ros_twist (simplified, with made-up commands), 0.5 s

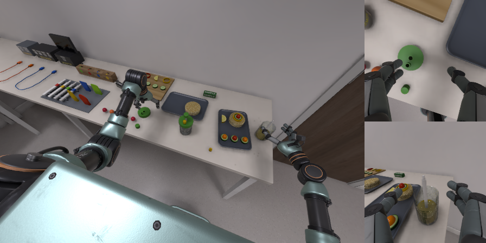R 634 -264 121, 89 42 -15, 42 -91 -3, 91, tips 0 -56 146, 12 52 147, -12 52 147. L 584 404 85, 21 8 -97, 30 -95 -1, 91, tips 0 55 146, 12 -53 147, -12 -54 147. Base. Head 20 53. Camera 123 26 684, 57 21 -80, 34 -94 0

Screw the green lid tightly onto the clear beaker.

right_twist: {linear: {x: 0.000, y: 0.001, z: 0.000}, angular: {x: 0.00, y: 0.00, z: 0.00}}
right_gripper: {position: 0.085}
right_thumb: {thumb_x: 0.000, thumb_y: 0.004, thumb_z: 0.000}
right_index: {index_x: 0.000, index_y: -0.006, index_z: 0.000}
right_middle: {middle_x: 0.000, middle_y: -0.006, middle_z: 0.000}
left_twist: {linear: {x: 0.007, y: 0.083, z: 0.006}, angular: {x: -0.12, y: 0.36, z: -0.07}}
left_gripper: {position: 0.091}
left_thumb: {thumb_x: 0.000, thumb_y: 0.000, thumb_z: 0.000}
left_index: {index_x: 0.000, index_y: 0.000, index_z: 0.000}
left_middle: {middle_x: 0.000, middle_y: 0.000, middle_z: 0.000}
cmd_vel: {linear: {x: 0.000, y: 0.000}, angular: {z: 0.000}}
head: {pan: 0.00, tilt: 0.00}
